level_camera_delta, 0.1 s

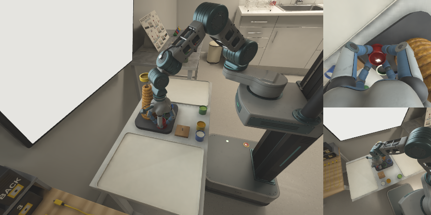R -34 579 525, -1 100 0, 10 0 99, 40, tips 0 -29 157, 30 0 157, 0 30 157, -29 0 157. Base. Camera 632, -4 67 74, 100 6 0

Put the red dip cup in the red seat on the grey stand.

R500500500500500500485t500501500i496500499m500496499r504500499 B500500500
